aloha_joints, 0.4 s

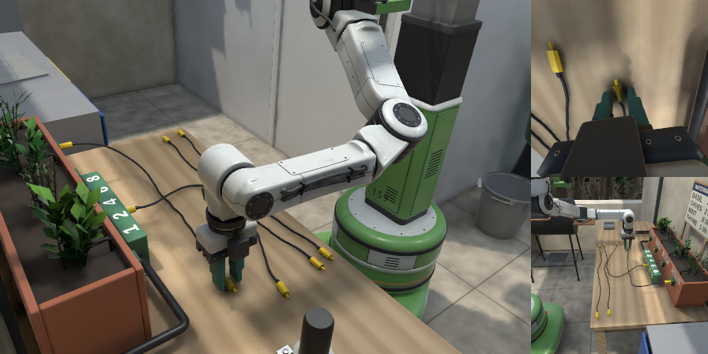R joints -73 64 84 79 -63 -91 -95, 788 254 21, -1 0 -100, 100 1 -1, 26. Torso joints 437. Base. Camera 1109 761 613, -52 -67 -53, -80 59 5
[-1.275, 1.115, 1.457, 1.377, -1.106, -1.592, -1.650, 0.28, 0.437, 0.000, 0.000, 0.000]

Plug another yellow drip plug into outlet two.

[-1.279, 1.104, 1.472, 1.366, -1.097, -1.563, -1.643, 0.00, 0.437, 0.000, 0.000, 0.000]
